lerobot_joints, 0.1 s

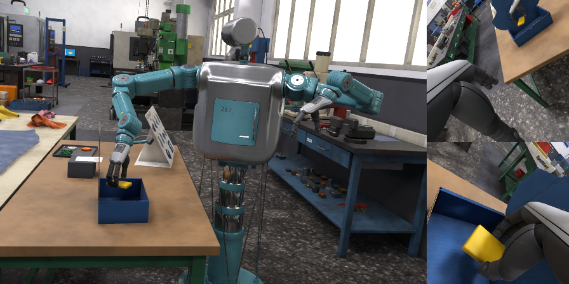R joints 75 57 -97 91 42 -41 61, 551 -333 112, 3 0 -100, 100 -2 3, 45, tips 16 13 124, 21 73 125, 4 73 125. L joints 46 81 -27 124 100 -70 -11, 384 300 343, 0 0 -100, -64 77 0, 96, tips 15 12 123, 21 -104 125, 4 -106 125. Torso joints 385. Base. Camera 1863 261 577, -96 -19 -20, -21 97 9
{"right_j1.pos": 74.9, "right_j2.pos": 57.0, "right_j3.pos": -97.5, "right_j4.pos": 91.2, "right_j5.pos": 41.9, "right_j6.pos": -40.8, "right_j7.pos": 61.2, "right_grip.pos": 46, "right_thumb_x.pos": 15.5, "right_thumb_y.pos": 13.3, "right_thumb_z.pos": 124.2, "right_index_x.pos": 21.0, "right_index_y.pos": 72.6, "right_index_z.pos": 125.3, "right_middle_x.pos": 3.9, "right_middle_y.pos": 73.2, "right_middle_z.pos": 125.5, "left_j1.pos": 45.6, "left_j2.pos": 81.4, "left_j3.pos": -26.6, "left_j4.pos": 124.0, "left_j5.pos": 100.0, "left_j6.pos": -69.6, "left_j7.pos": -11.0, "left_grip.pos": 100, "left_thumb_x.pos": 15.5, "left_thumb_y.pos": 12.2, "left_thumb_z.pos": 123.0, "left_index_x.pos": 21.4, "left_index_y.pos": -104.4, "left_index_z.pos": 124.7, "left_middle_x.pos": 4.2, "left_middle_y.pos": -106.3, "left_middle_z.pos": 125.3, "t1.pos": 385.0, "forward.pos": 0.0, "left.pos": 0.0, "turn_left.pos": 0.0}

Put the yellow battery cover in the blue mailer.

{"right_j1.pos": 73.3, "right_j2.pos": 49.2, "right_j3.pos": -98.3, "right_j4.pos": 77.9, "right_j5.pos": 46.2, "right_j6.pos": -33.4, "right_j7.pos": 53.7, "right_grip.pos": 31, "right_thumb_x.pos": 17.0, "right_thumb_y.pos": 33.9, "right_thumb_z.pos": 120.5, "right_index_x.pos": 21.1, "right_index_y.pos": 61.1, "right_index_z.pos": 123.1, "right_middle_x.pos": 4.0, "right_middle_y.pos": 67.0, "right_middle_z.pos": 123.9, "left_j1.pos": 45.6, "left_j2.pos": 81.5, "left_j3.pos": -26.5, "left_j4.pos": 124.1, "left_j5.pos": 100.1, "left_j6.pos": -69.5, "left_j7.pos": -11.0, "left_grip.pos": 100, "left_thumb_x.pos": 15.1, "left_thumb_y.pos": 12.2, "left_thumb_z.pos": 122.9, "left_index_x.pos": 21.2, "left_index_y.pos": -105.1, "left_index_z.pos": 124.5, "left_middle_x.pos": 4.2, "left_middle_y.pos": -106.5, "left_middle_z.pos": 125.3, "t1.pos": 385.0, "forward.pos": -0.2, "left.pos": -0.1, "turn_left.pos": 0.0}
